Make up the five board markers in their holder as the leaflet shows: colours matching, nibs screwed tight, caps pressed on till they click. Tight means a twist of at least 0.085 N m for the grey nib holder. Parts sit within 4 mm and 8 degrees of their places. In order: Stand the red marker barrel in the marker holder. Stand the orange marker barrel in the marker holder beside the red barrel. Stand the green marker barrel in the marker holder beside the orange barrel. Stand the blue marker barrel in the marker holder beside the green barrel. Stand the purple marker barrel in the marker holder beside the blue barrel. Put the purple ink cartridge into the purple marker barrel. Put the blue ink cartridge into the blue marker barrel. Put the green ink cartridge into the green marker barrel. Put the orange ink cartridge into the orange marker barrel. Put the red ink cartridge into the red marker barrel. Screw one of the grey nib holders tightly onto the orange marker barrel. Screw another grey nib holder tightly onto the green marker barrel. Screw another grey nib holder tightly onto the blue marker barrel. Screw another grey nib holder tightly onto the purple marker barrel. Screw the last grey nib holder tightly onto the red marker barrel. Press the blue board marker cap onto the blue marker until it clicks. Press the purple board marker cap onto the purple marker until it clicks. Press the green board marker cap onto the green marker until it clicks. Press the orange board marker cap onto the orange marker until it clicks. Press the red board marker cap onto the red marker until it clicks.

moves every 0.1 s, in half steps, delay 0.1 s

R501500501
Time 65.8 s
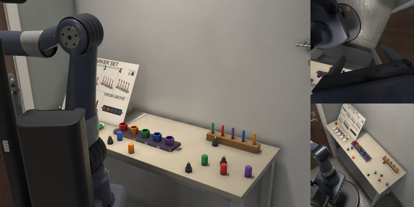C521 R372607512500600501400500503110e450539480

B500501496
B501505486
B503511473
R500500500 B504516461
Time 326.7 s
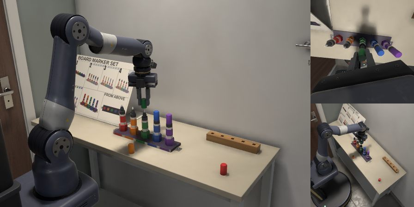C521 R485633588500600500597500477023e432544529

hold
R500510497
R501520496
R500528497
R500530497
R500530500
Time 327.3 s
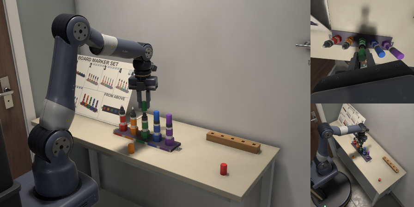C521 R486637588500600500597500477023e433544530

R500526500
R499520499
R500512497
R500510497
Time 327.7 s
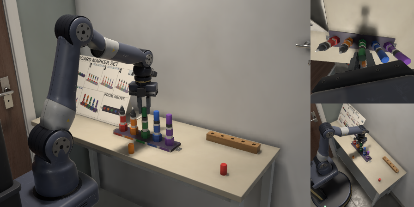C521 R486643588500600500597500477023e434545532

R501510499
R500504500
R500500500
R499494499
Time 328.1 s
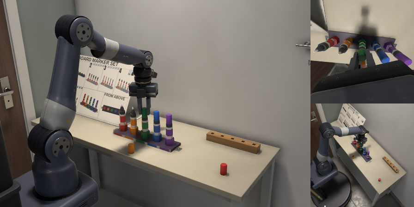C521 R486644588500600500597500477023e435546532

R499488499
hold
hold
hold
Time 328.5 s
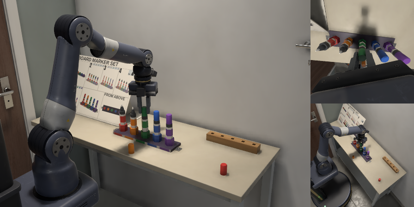C521 R486642588501600500597499477023e434545531

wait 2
R501504499
R501510499500500500516
R499508499
R499502499
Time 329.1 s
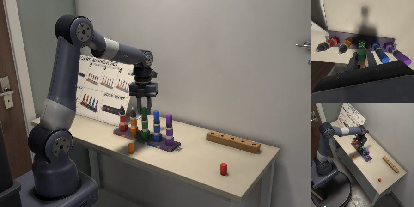C521 R486644588501600500597499477032e435545532

hold
hold
hold
R500482497
R500466497
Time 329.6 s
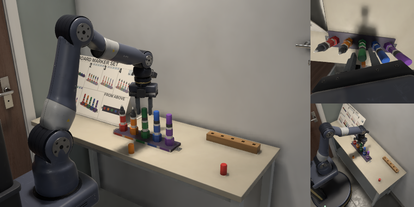C521 R486643588501600500597499477039e435546532

R495454493
R492456485
R487478472
R480502460
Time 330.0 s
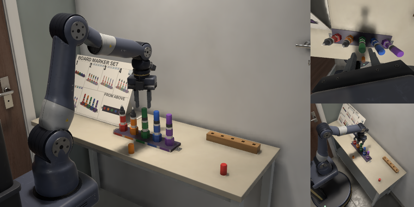C521 R485635586501600500597499477039e431544528

R472526442
R464546427
R459554420
R458556421
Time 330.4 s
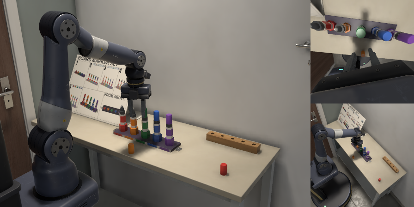C521 R479640575501600500597499477039e426541521

R467558438
R478562456499500501500
R489554476
R497540492
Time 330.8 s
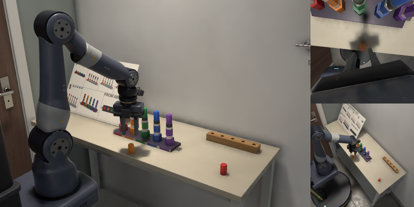C521 R471655560500600500597500477039e423540517

R500522497
hold
R500500500
hold
hold
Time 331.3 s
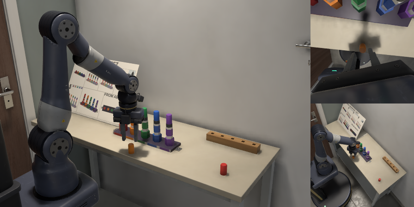C521 R471659560500600499597500477039e426541519

R503512500
R503524500503500500500
R501534499
R501538499
R501534501
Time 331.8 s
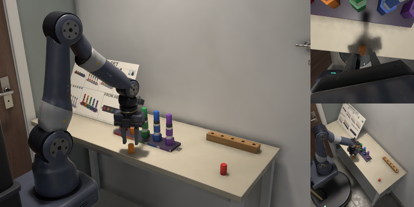C521 R472664560500600501597500477039e429542522

R500528500
R499516499
hold
hold
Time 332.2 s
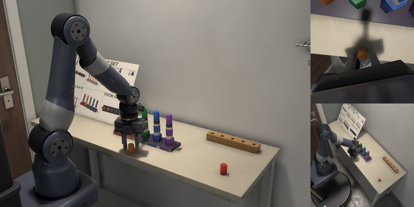C521 R472670560500600501597500477039e433543525

R500498500500500500462
hold
hold
hold
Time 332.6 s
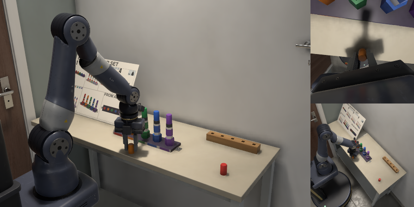C521 R472670560500600501597500477024e433543525

hold
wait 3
R500484497
R500466500
R500444508
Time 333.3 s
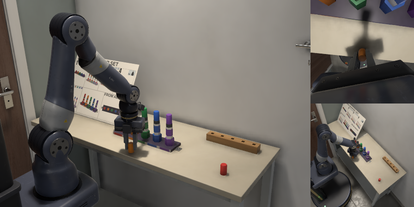C521 R472667560500600501597500477023e432543525

R501428523
R502426545
R502430564
R504434573
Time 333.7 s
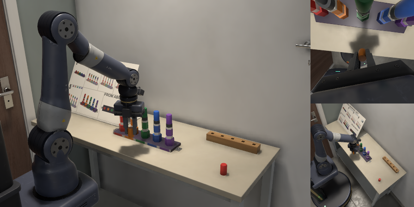C521 R472653567500600500597500477023e425541520

R504434579
R504434579
R504434576
R504440571
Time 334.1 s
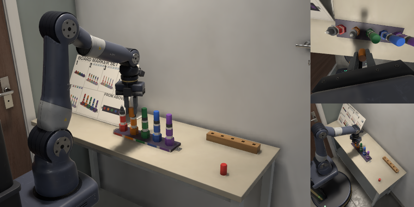C521 R473638585500600500597500477023e425541524

R503450559
R502472542
R501494523
R499512510
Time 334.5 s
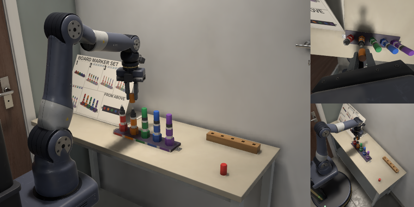C521 R473630596500600500597500477023e427543529

R500520503
R500516500
hold
hold
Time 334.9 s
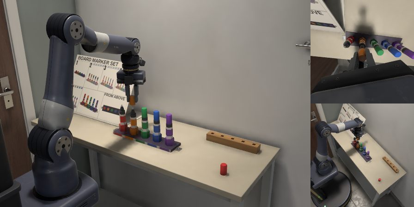C521 R473633597500600501597500477023e428544531

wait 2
R500510497
R500520497
R500528497
R499532499
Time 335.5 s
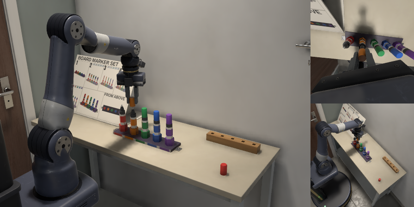C521 R473635597500600501597500477023e429544532

R500532500
R500530500
R500522497
R500514497
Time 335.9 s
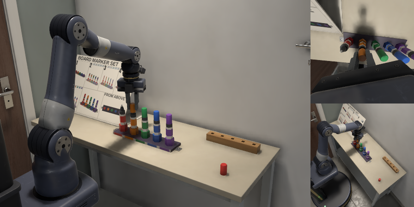C521 R473642597500600500597500477023e430545534

R500510497
R500512497
R500508497
R500504497
R500498497
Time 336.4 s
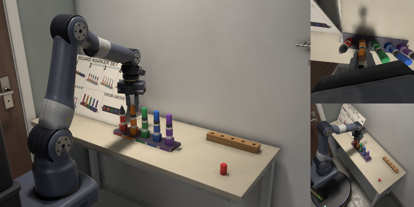C521 R473643597500600501597500477023e430545534

R500492497
hold
hold
hold
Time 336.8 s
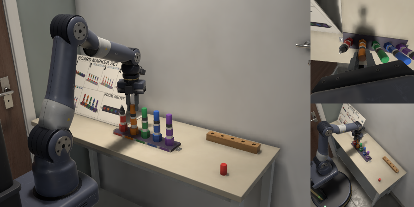C521 R473643597500600501597500477023e430545534

hold
hold
R500504497
R500510497499500501516
R500510497
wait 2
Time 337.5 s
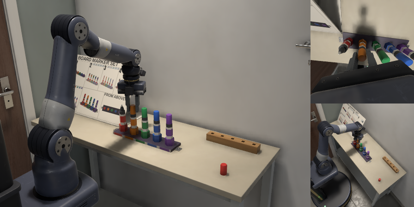C521 R473644597499600501597501477032e431545535

hold
R500498500
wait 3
R500482497
R500462497
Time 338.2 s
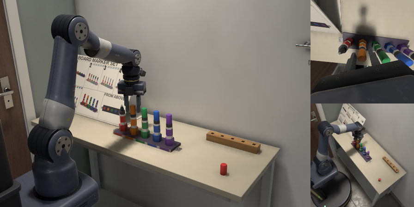C521 R473644597499600500597501477039e431546535

R505444491
R513436485
R527446473
R539464460
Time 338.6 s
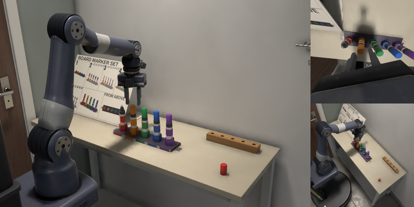C521 R474633596500600501597501477039e429544531

R555486445
R566502433
R573512426
R575514423
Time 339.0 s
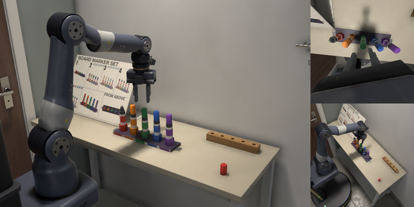C521 R486629585499600501597501477039e430543526

R578514422
R578512422
R577512424
R578514422
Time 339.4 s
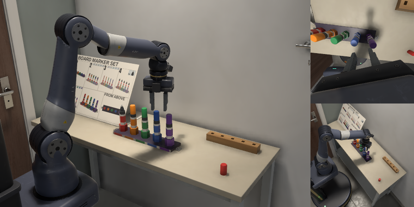C521 R503632568499600501597501477039e437544523

R577514424
R577512424
R577512424
R577512424
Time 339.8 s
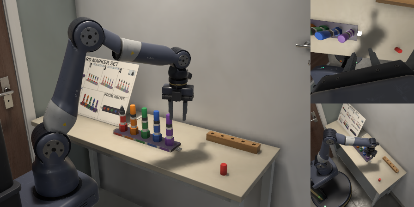C521 R520635551499600500597501477039e447547520

R578514422
R575514423
R574514424
R576516425
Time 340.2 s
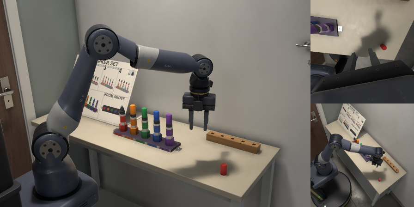C521 R537639534499600500597501477039e459553516

R566528433
R555542445
R541560461
R524572476
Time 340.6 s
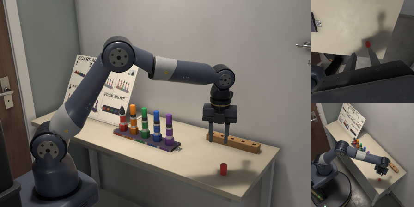C521 R552645519499600500597501477039e471562511

R511564488
R501544496
R499520499
hold
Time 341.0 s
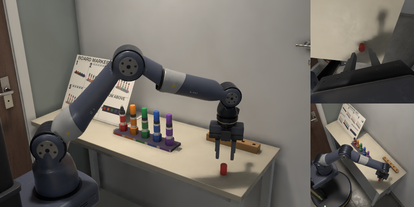C521 R556658516499600500597501477039e477567510

R497498500
R497498500
hold
hold
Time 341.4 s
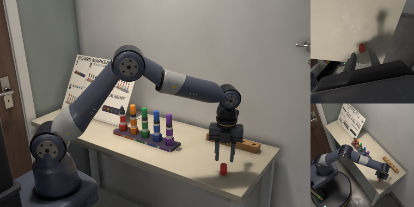C521 R556659516499600500597501477039e477567510

hold
hold
R497498500
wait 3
R497512503500500497500
R497526503
R497534500
R499538499
